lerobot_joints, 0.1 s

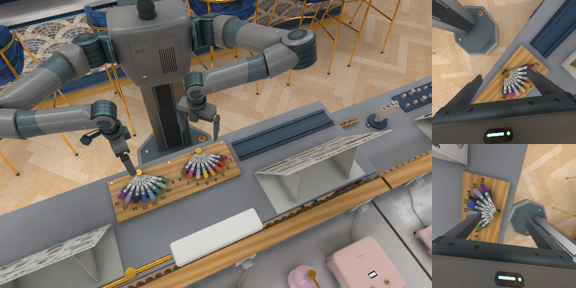R joints 101 46 -92 131 99 -89 162, 457 -194 132, 0 0 -100, -98 -21 0, 128. L joints 114 29 -106 133 103 -73 -115, 415 94 131, 1 0 -100, 57 82 0, 128. Torso joints 765. Base. Camera 1054 -22 1067, -51 15 -85, 27 96 1
{"right_j1.pos": 101.0, "right_j2.pos": 46.1, "right_j3.pos": -92.1, "right_j4.pos": 130.6, "right_j5.pos": 99.1, "right_j6.pos": -89.3, "right_j7.pos": 162.4, "right_grip.pos": 100, "left_j1.pos": 114.3, "left_j2.pos": 28.9, "left_j3.pos": -106.0, "left_j4.pos": 133.3, "left_j5.pos": 102.6, "left_j6.pos": -73.2, "left_j7.pos": -115.3, "left_grip.pos": 100, "t1.pos": 765.1, "forward.pos": 0.0, "left.pos": 0.0, "turn_left.pos": 0.0}

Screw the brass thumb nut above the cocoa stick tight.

{"right_j1.pos": 104.0, "right_j2.pos": 50.1, "right_j3.pos": -90.1, "right_j4.pos": 134.2, "right_j5.pos": 103.8, "right_j6.pos": -91.4, "right_j7.pos": 162.4, "right_grip.pos": 100, "left_j1.pos": 117.7, "left_j2.pos": 31.2, "left_j3.pos": -103.4, "left_j4.pos": 138.0, "left_j5.pos": 107.1, "left_j6.pos": -74.2, "left_j7.pos": -113.3, "left_grip.pos": 100, "t1.pos": 765.0, "forward.pos": 0.0, "left.pos": 0.0, "turn_left.pos": 0.0}
